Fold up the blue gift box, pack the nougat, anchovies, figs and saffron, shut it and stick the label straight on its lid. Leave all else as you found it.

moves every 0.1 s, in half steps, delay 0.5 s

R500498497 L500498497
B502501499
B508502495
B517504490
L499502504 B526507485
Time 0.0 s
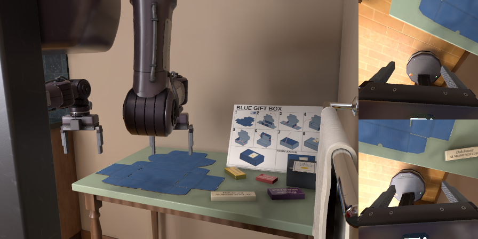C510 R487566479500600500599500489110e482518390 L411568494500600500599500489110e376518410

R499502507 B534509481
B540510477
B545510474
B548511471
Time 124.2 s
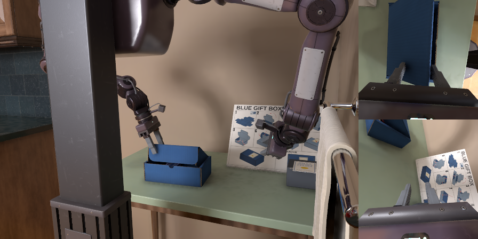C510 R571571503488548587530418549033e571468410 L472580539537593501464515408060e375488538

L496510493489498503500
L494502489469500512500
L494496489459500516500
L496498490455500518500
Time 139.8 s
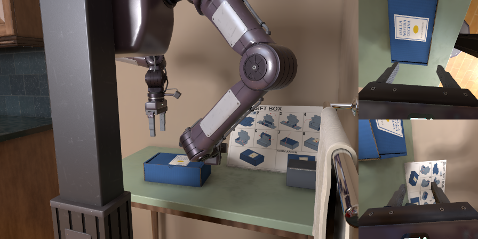C510 R529569508531526592508403524060e541499404 L471562538500600500468500405090e403474555

hold
hold
hold
hold
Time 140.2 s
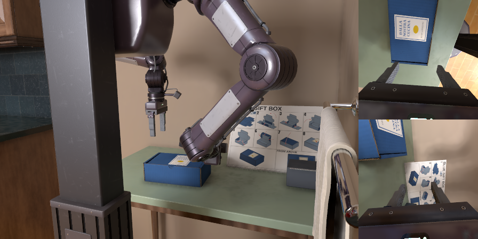C510 R529569508531526592508403524060e541499404 L471562538500600500468500405090e403474555

done
